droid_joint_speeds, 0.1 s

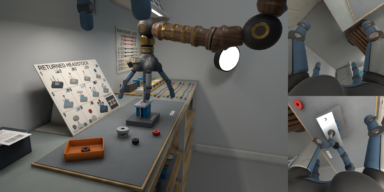R joints 11 3 12 97 0 -100 52, 525 -428 122, 0 1 -100, 25 -97 -1, 17, tips 0 -17 179, 116 0 176, 0 19 178, -116 0 177. L joints -66 62 96 120 -63 -99 37, 559 205 368, 0 0 -100, 0 -100 0, 195, tips 0 110 179, 110 0 179, 0 -110 179, -110 0 179. Torso joints 681. Base. Camera 412 435 322, 14 -96 -23, -99 -15 0

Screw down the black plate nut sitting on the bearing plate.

[0.00, 0.00, 0.00, 0.00, 0.00, 0.00, 0.00, 0.99, 0.000, -0.050, 0.021, 0.000, 0.000, 0.000, 0.007, 0.065, 0.036, 0.000, 0.000, 0.000, 0.00, 0.00, 0.00, 0.00, 0.00, 0.00, 0.00, 0.00, 0.000, 0.000, 0.000, 0.000, 0.000, 0.000, 0.000, 0.000, 0.000, 0.000, 0.000, 0.000, 0.000, 0.000, 0.000, 0.00]
